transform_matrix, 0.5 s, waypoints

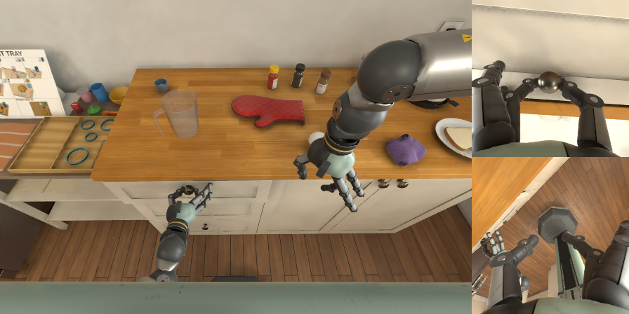R 386 -196 1066, 0 1 -100, -57 -82 -1, 39, tips 0 -29 145, 23 103 129, 0 27 147, -23 101 131. L 470 173 840, 94 -1 -34, 1 100 0, 17, tips 0 18 143, 23 -77 145, 0 -16 145, -23 -81 144. Base. Head 0 55. Camera 124 0 1543, 57 0 -82, 0 -100 0
right matrix: 0.822 -0.570 -0.003 0.386 -0.570 -0.822 0.009 -0.196 -0.007 -0.005 -1.000 1.066; gripper: 0.039; thumb: 0.000 -0.029 0.145; index: 0.023 0.103 0.129; middle: 0.000 0.027 0.147; ring: -0.023 0.101 0.131
left matrix: -0.336 0.007 0.942 0.470 -0.002 1.000 -0.008 0.173 -0.942 -0.005 -0.336 0.840; gripper: 0.017; thumb: 0.000 0.018 0.143; index: 0.023 -0.077 0.145; middle: 0.000 -0.016 0.145; ring: -0.023 -0.081 0.144
base: 0.000 0.000 0.000
head: 0.002 0.960

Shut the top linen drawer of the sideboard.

right matrix: 0.820 -0.572 -0.005 0.386 -0.572 -0.820 0.000 -0.197 -0.004 0.002 -1.000 1.066; middle: 0.000 0.028 0.147; ring: -0.023 0.103 0.129
left matrix: -0.343 -0.004 0.939 0.489 -0.007 1.000 0.001 0.170 -0.939 -0.006 -0.343 0.839; gripper: 0.002; thumb: 0.000 0.004 0.138; index: 0.023 -0.078 0.145; middle: 0.000 0.007 0.135; ring: -0.023 -0.078 0.146
